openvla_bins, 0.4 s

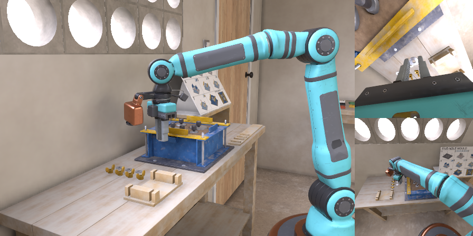R -52 65 1064, 2 98 20, 61 15 -78, 23. Camera 385, -1 -98 -20

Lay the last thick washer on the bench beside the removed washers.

103 186 117 128 155 135 0
